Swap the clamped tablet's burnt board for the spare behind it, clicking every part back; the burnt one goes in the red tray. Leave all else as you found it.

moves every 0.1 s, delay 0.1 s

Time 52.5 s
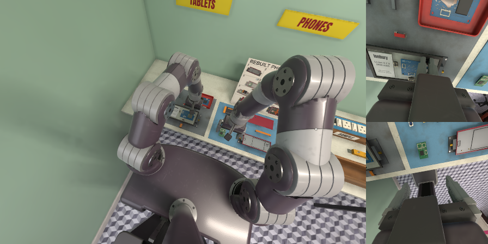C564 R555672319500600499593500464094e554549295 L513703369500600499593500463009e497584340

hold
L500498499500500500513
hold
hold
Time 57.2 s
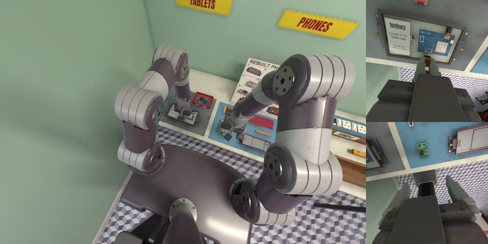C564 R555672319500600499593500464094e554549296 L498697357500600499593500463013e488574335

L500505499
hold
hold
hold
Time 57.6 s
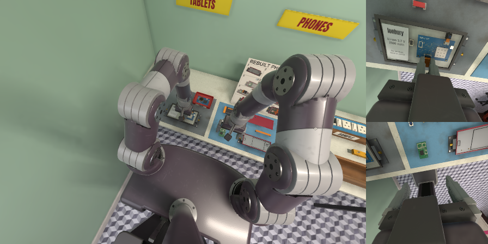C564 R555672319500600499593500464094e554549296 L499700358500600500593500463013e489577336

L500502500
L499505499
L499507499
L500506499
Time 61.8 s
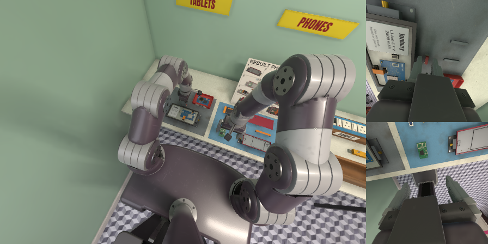C564 R555672319500600499593500464094e554549296 L501707387500600500537500593026e487593348

L500502499
hold
hold
hold
hold
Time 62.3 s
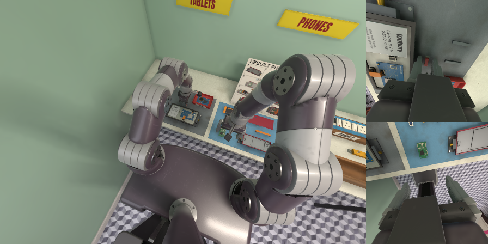C564 R555672319500600499593500464094e554549296 L501709387500600500537500593026e488595348

L500499499500500500474
hold
hold
hold
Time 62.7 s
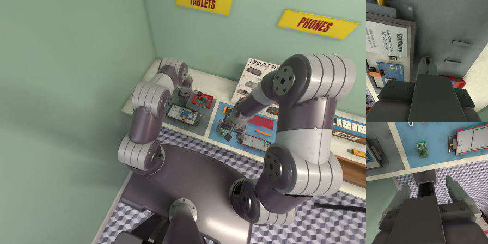C564 R555672319500600499593500464094e554549296 L501709387500600500537500593007e488595348

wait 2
L500493499
L500486499
L500478499
L499473497
L496472487
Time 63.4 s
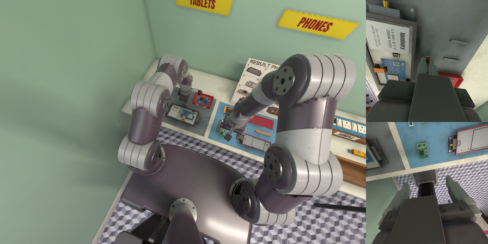C564 R555672319500600499593500464094e554549295 L501704387500600500537500593007e487590347

L492476476
L489486467
L487497463
L489507469
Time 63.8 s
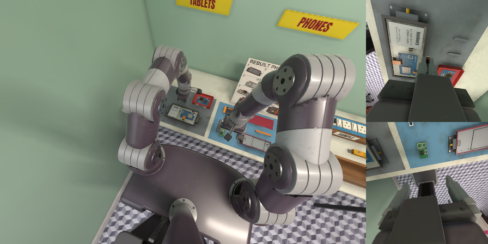C564 R555672319500600499593500464094e554549296 L499695381500600501537499593007e485579342

Re500500501 L493511479e497505494
L497512489e499508499
Re500499503 L499510496e500508501
hold
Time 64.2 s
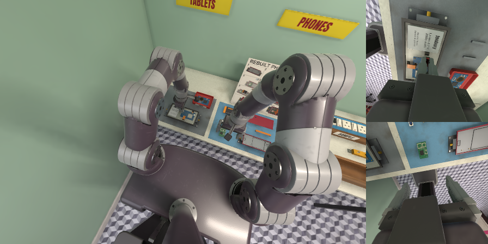C564 R555672319500600499593500464094e554549296 L495699370500600500537500593007e485579340

L500501499
L500499498
hold
hold
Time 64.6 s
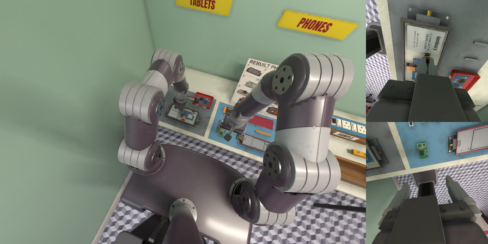C564 R555672319500600499593500464094e554549296 L495701370500600500537500593007e485581340

hold
L500502500
L500505500
L500506499
L500506499
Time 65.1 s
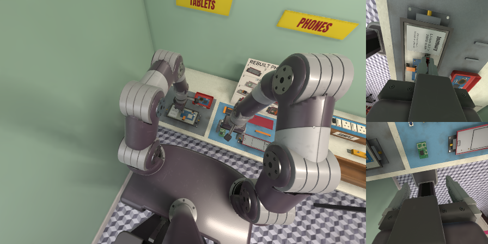C564 R555672319500600499593500464094e554549296 L495702370499600500537500593007e485582341

L500506499
L500507500
hold
hold
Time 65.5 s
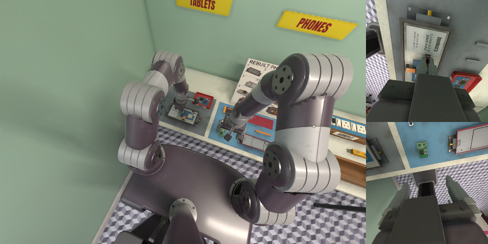C564 R555672320500600500593500464094e554549298 L495703371499600500537500593007e485583342

L500503499
L500499499
L500498499
hold
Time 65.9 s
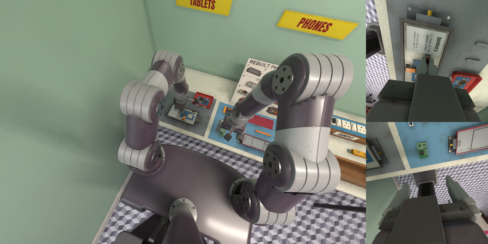C564 R555672319500600499593500464094e554549297 L495702370500600500537500593007e485582341

hold
hold
L500498499500500500533
hold
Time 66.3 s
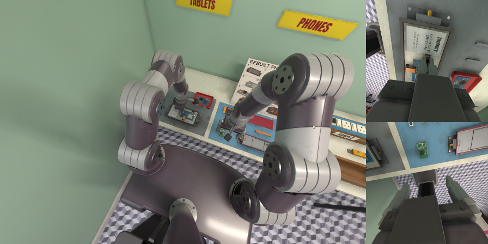C564 R555672319500600499593500464094e554549296 L495702370500600500537500593007e485582341

hold
L500499499
L500498499
L500494499
L500487498
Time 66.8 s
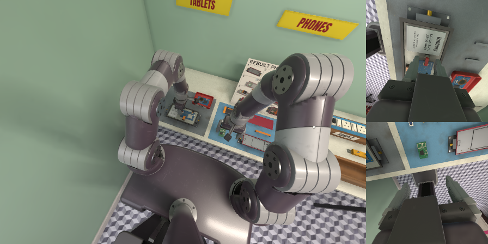C564 R555672319500600499593500464094e554549296 L495702370500600500537500593040e485582341

L502479496
L504473493
L506471488
L508472485
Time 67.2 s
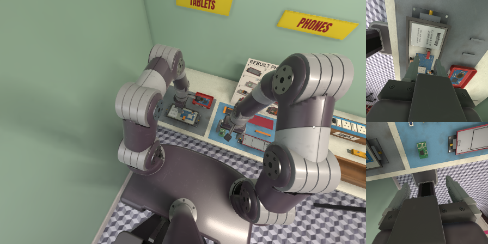C564 R555672319500600499593500464094e554549296 L496693368500600500537500593040e485575338

L507476486
L506482489
L503490494
hold
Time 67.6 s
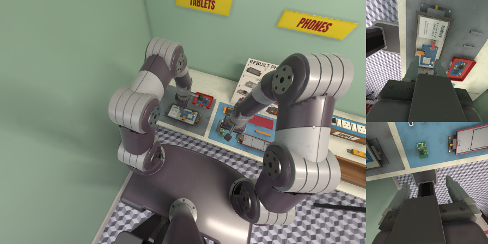C564 R555672319500600499593500464094e554549297 L498684364500600500537500593040e485566332

hold
hold
hold
hold
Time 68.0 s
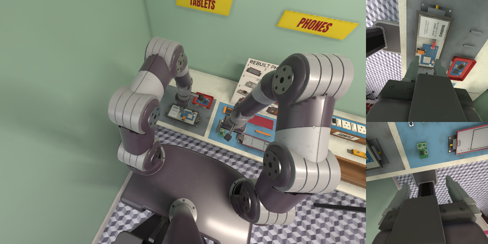C564 R555672319500600499593500464094e554549296 L499684363500600500537500593040e485566331

hold
hold
hold
hold
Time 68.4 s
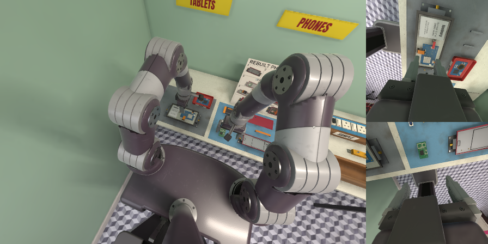C564 R555672319500600499593500464094e554549297 L499684363500600500537500593040e485566331

hold
hold
hold
hold
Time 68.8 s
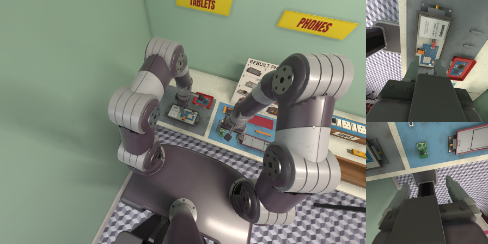C564 R555672319500600499593500464094e554549297 L499684363500600500537500593040e485566331

done
